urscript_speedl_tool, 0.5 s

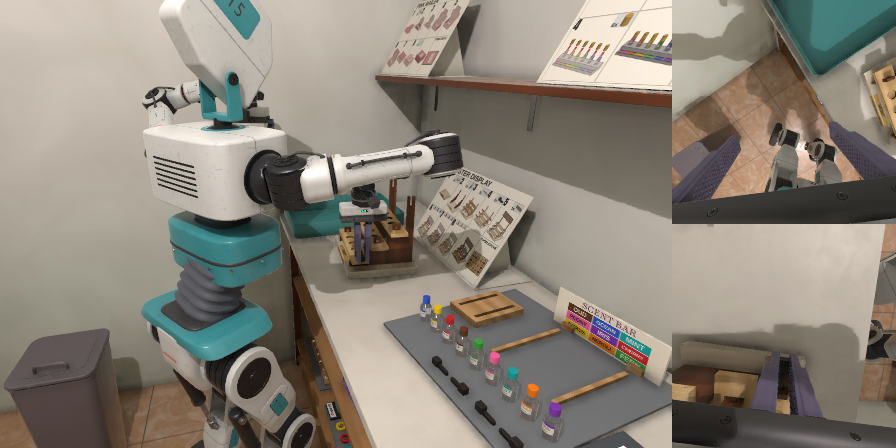R 71 529 1102, 0 100 0, -99 0 -14, 13. L -283 291 1368, 0 100 0, 98 0 -18, 128. Base. Camera 1407, 0 36 93, 100 1 0

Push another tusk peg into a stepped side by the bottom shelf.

speedl(in_tool([-0.004, 0.001, 0.012, 0.00, 0.00, -0.02]), a=5) # right
rq_move(255) # right
speedl(in_tool([0.000, 0.000, 0.000, 0.00, 0.00, 0.00]), a=5) # left
rq_move(0) # left
set_base([0.000, 0.000, 0.000])
